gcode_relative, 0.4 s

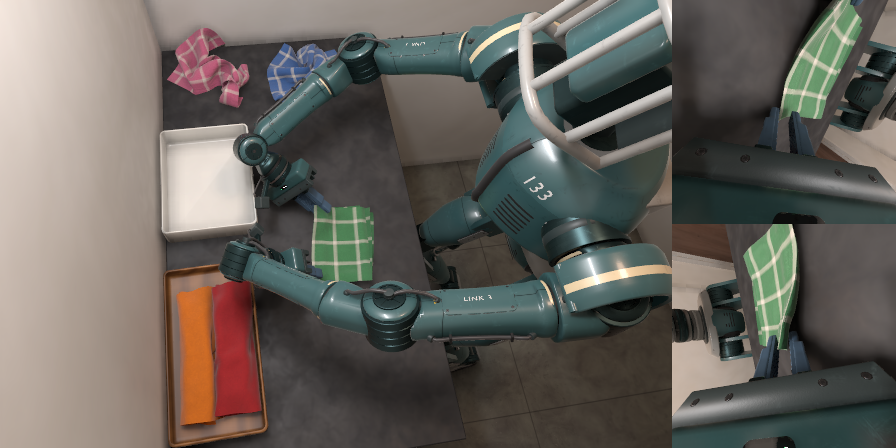R 402 -128 27, -67 45 -60, 67 0 -75, 16. L 444 23 28, -65 -5 -76, -76 -1 65, 16. Camera 511 372 1063, -12 -40 -91, -99 15 6

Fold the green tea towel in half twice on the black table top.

T1 G91 G1 X16.3 Y-5.8 Z0.1 A-0.3 B-1.0 C0.4 S15.7
T2 G91 G1 X9.2 Y1.4 Z3.3 A-0.4 B-2.8 C0.0 S15.7
